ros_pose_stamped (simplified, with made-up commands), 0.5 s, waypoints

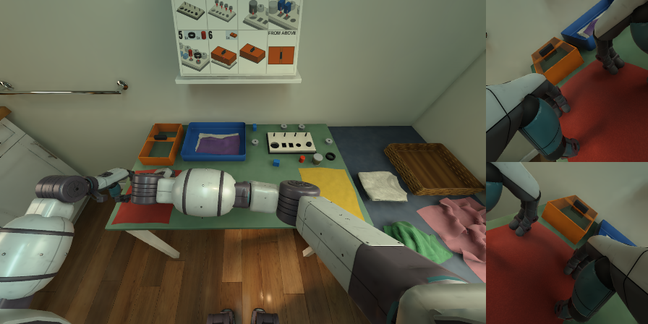R 537 317 21, 1 0 -100, 99 16 1, 56, tips 21 20 153, 30 96 155, 6 96 155. L 535 487 22, 1 0 -100, -99 15 -1, 56, tips 21 -20 153, 30 -96 155, 6 -96 155. Base. Head 0 52. Camera 170 0 693, 61 0 -79, 0 -100 0
right_pose: {position: {x: 0.5365, y: 0.3171, z: 0.0213}, orientation: {x: 0.650, y: 0.760, z: 0.001, w: 0.004}}
right_gripper: {position: 0.0555}
right_thumb: {thumb_x: 0.0210, thumb_y: 0.0199, thumb_z: 0.1533}
right_index: {index_x: 0.0296, index_y: 0.0957, index_z: 0.1550}
right_middle: {middle_x: 0.0057, middle_y: 0.0959, middle_z: 0.1547}
left_pose: {position: {x: 0.5350, y: 0.4866, z: 0.0220}, orientation: {x: -0.651, y: 0.759, z: -0.003, w: 0.001}}
left_gripper: {position: 0.0558}
left_thumb: {thumb_x: 0.0211, thumb_y: -0.0197, thumb_z: 0.1531}
left_index: {index_x: 0.0298, index_y: -0.0958, index_z: 0.1545}
left_middle: {middle_x: 0.0059, middle_y: -0.0961, middle_z: 0.1546}
base: {forward: 0.0000, left: 0.0000, turn_left: 0.000}
head: {pan: -0.002, tilt: 0.909}

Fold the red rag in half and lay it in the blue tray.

right_pose: {position: {x: 0.5358, y: 0.3176, z: 0.0145}, orientation: {x: 0.649, y: 0.761, z: 0.001, w: 0.002}}
right_gripper: {position: 0.0556}
right_thumb: {thumb_x: 0.0211, thumb_y: 0.0202, thumb_z: 0.1532}
right_index: {index_x: 0.0304, index_y: 0.0961, index_z: 0.1539}
right_middle: {middle_x: 0.0057, middle_y: 0.0960, middle_z: 0.1546}
left_pose: {position: {x: 0.5344, y: 0.4876, z: 0.0167}, orientation: {x: -0.651, y: 0.759, z: -0.003, w: 0.002}}
left_thumb: {thumb_x: 0.0212, thumb_y: -0.0195, thumb_z: 0.1531}
left_index: {index_x: 0.0298, index_y: -0.0956, index_z: 0.1545}
left_middle: {middle_x: 0.0059, middle_y: -0.0962, middle_z: 0.1546}
base: {forward: -0.0001, left: -0.0002, turn_left: 0.000}
